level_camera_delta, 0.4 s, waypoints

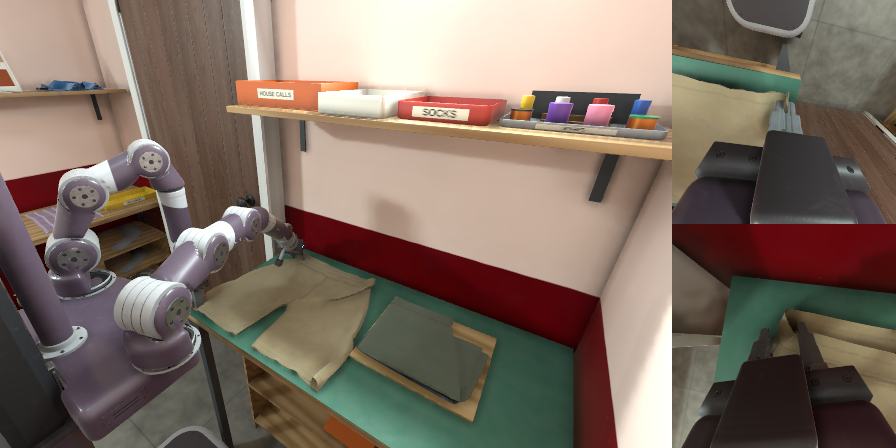R -152 697 1139, 17 80 58, 96 -1 -28, 38. L -458 701 845, 0 100 0, -83 0 56, 3. Base. Camera 717, 0 43 90, 100 -1 0

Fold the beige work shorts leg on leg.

R499503500500500500490 L500500500500500500502 B500500500
